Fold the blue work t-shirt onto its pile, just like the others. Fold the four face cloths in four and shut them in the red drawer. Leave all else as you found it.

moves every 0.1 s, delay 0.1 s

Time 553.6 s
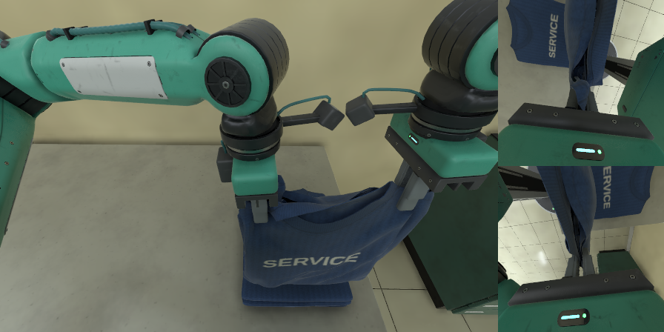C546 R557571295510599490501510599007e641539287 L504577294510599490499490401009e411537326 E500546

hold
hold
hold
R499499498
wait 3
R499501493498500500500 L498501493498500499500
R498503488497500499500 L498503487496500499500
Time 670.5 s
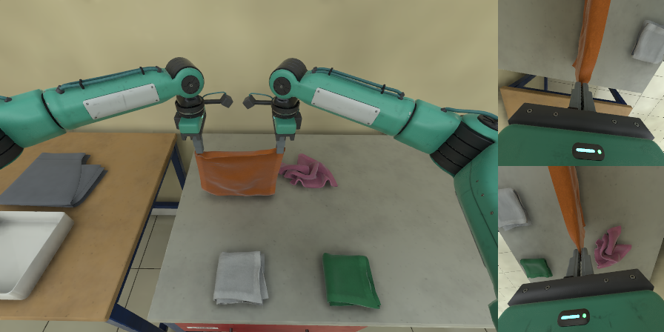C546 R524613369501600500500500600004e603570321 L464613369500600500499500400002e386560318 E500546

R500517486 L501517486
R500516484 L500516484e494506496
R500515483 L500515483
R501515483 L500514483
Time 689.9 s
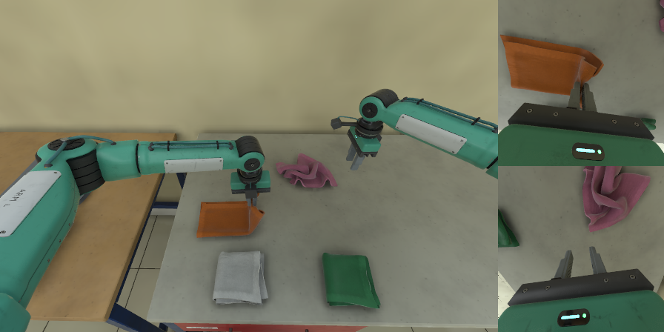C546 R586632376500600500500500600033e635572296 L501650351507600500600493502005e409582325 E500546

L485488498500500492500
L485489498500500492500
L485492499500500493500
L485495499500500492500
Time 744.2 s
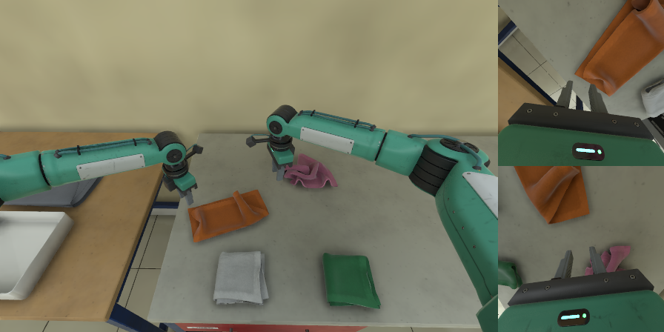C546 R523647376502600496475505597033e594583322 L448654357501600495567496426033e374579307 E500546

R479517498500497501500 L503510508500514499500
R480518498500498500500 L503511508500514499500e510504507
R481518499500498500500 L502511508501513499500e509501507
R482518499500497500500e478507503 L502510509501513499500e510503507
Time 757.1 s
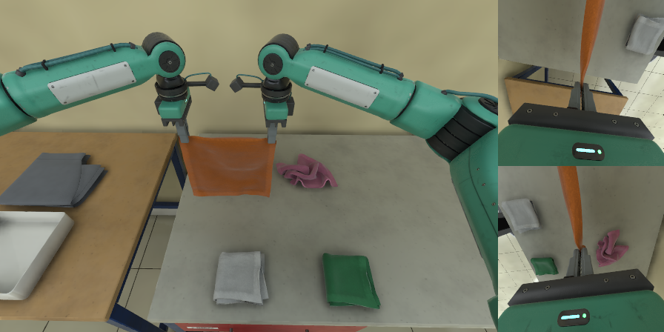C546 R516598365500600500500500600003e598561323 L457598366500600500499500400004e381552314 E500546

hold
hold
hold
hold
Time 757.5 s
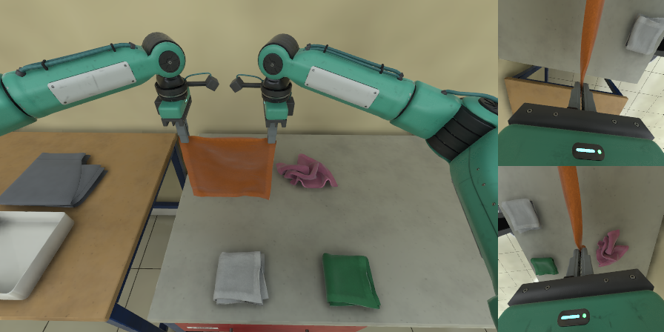C546 R516598365500600500500500600003e598561323 L457598366500600500499500400004e381552314 E500546

hold
hold
R500502508 L501501508
R500504517500501500500 L500504516
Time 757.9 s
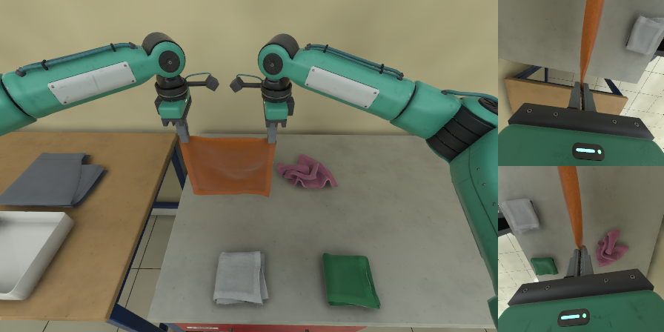C546 R516598366500600500500500600003e597561324 L457598366500600500499500400004e381552314 E500546

R500508518 L500508517
R500510513 L500511512
R500512506 L500512506
R500512501 L500513501
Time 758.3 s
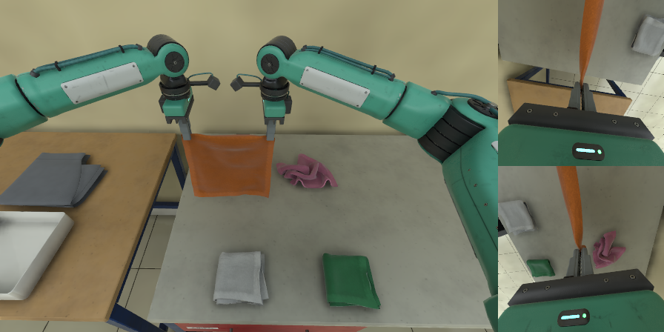C546 R516602372500600500500500600003e594563324 L457602373500600500499500400004e384554316 E500546

R500515495 L500515495
R500519490 L501519489
R501523483e507511497 L501522483
R501524479 L501524479
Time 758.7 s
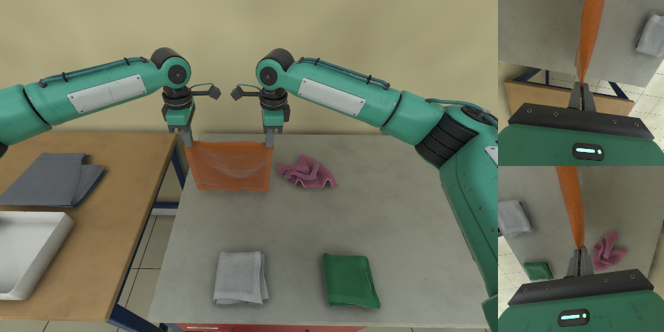C546 R516610370500600500501500600003e596567324 L457610371500600500499500400004e382558315 E500546

R501524477 L500524477e490510493
R500525476 L500525476
R500525475 L501525475
R501526474 L500525474
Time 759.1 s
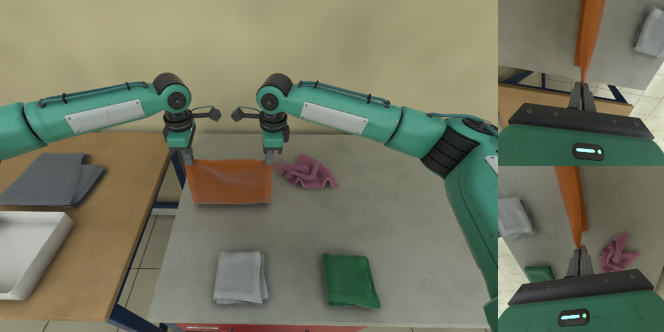C546 R516620361500600500501500600003e600573321 L457620362499600500499500400004e378563312 E500546

R501524475 L500524474
R500523475 L501523475
R500522476 L501522476
R501521476 L501521476
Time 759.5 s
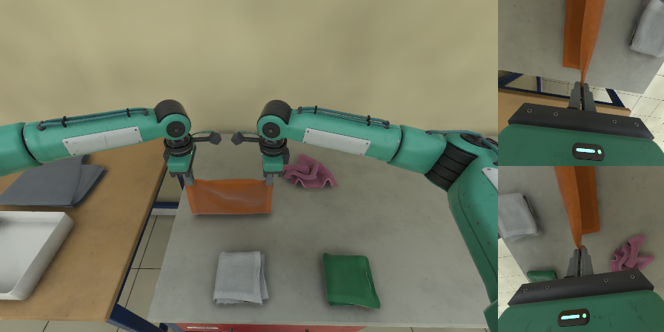C546 R515631351500600500501500600003e603579319 L457631352500600500499500400004e374568309 E500546

R501520477 L500520478
R500519478 L500519478e495508495
R500519479 L500518479e496506496
R501518479 L501517479
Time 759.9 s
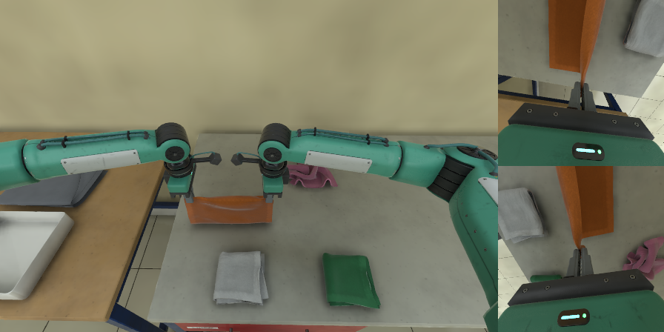C546 R515638344500600500501500600003e605583318 L456638344499600500499500400004e372571307 E500546

R501517480e504508496 L501517480
R500515481 L500515482
R500509488 L500509488
hold
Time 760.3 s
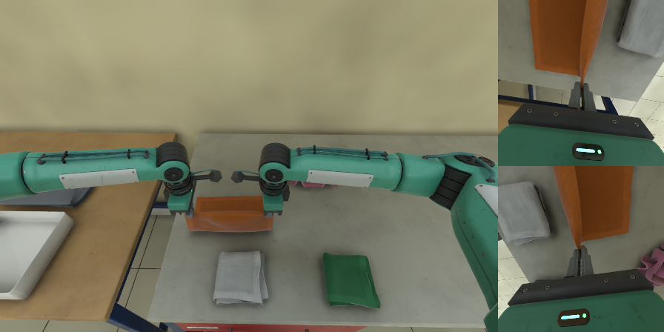C546 R515647335500600500501500600003e606587316 L456646335500600500499500400004e371574305 E500546

hold
hold
hold
hold
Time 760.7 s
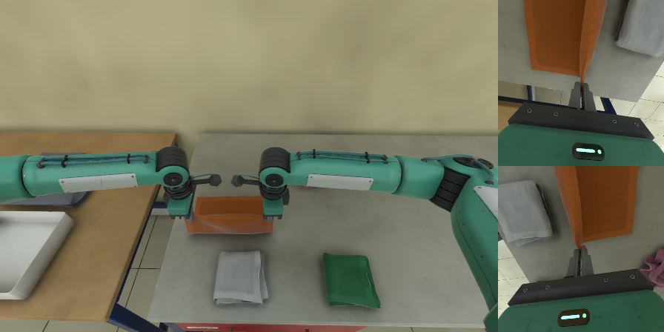C546 R515647335500600500501500600003e606587316 L456647335500600500499500400004e371574305 E500546

hold
R500497505497500501500 L500498504497500499500
R500496510495500501500 L500497510495500499500
R501496514494500500500 L500496514494500500500
R501497514494500500500 L500497513494500500500
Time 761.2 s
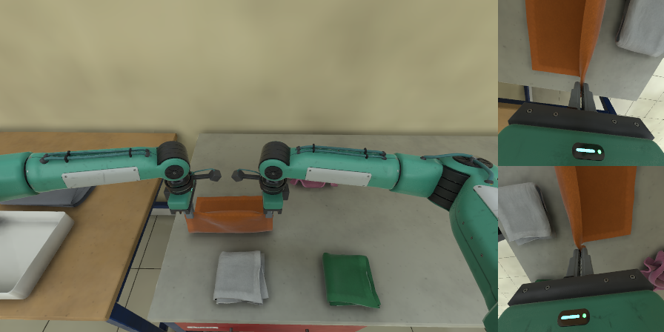C546 R515646338500600494500506600003e605587316 L456646339500600494500494400004e372574307 E500546

R501498514493500500500 L500498513494500500500
R500499513493500500500 L500499513493500500500
R500501514491500500500 L501501515491500500500
R500503515489500500500 L501504516489501500500
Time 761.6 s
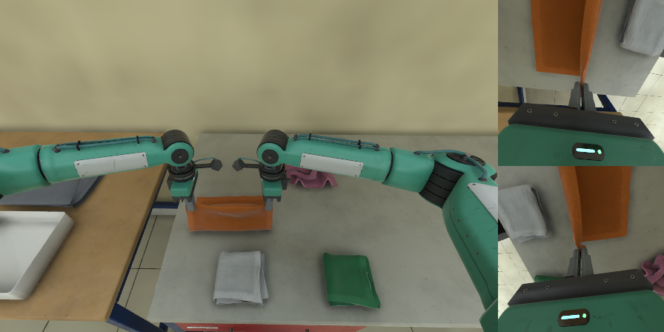C546 R515645344499599485500515599003e603587317 L456646344500599485500485401004e375574309 E500546

R501507516488500500500 L500507516488501500500
R500509516488500499500 L500508516487500500500
R500511515487500499500 L500510515487500500500
R500511514487500500500 L501511515488500500500
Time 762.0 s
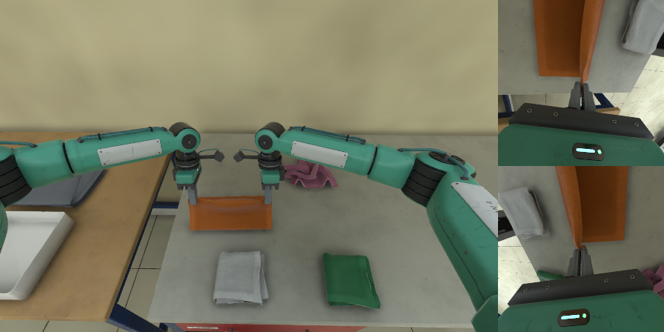C546 R515649352500594465500535594003e594589320 L456649352500594465499465406004e385578315 E500546

R501512514488500500500 L501512514488500500500e527508514
R501512514489500500500 L501512513489500500500
R501513512489500499500 L500512513489500501500
R500514511490500499500 L500514511489500501500
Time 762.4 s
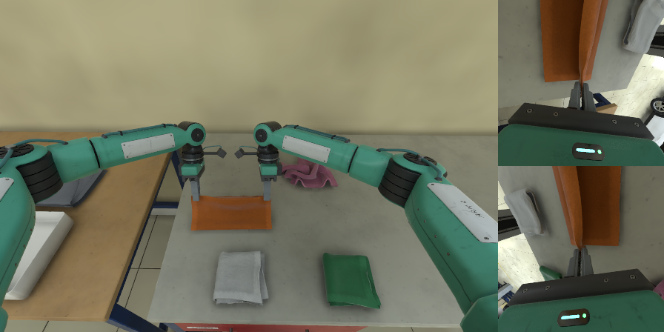C546 R515655358499586449500551586003e583592322 L456655358500587450499450413004e395582319 E500546

R500514510490500500500 L500514510489500500500
R501513509490500500500 L500514509490500500500
R501512507491500500500 L500512508492500500500
R500511506494500499500 L501511506494500500500
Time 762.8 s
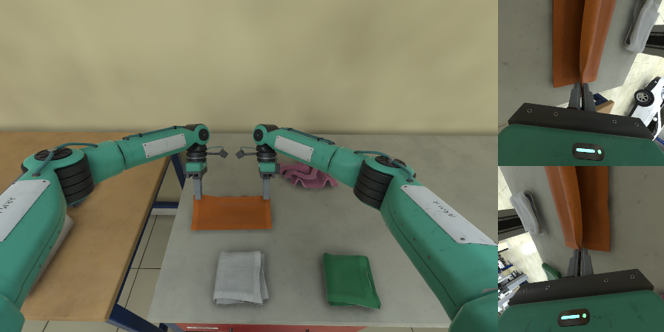C546 R515660362499579439500561579003e573595323 L456660362500579439499439421004e405586322 E500546

R500510505495500499500 L500510505495500500500
R500510505496500500500 L500509505495501500500
R501510504496499500500 L500510504495501501500
R502508502496499500500 L501508503496500501500
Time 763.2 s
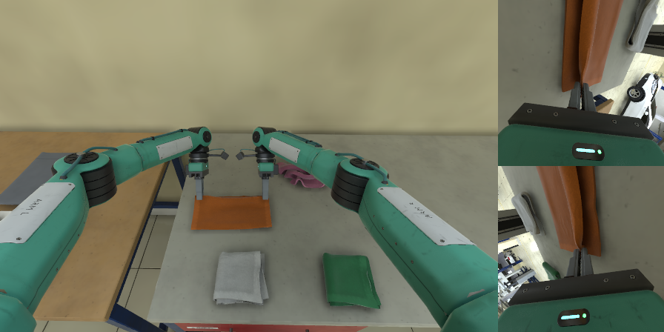C546 R515665365499574432500568574003e557597323 L456665365500573432499432427004e417592324 E500546

L501504500
R501500498 L500500498499500500500
L500499498
hold
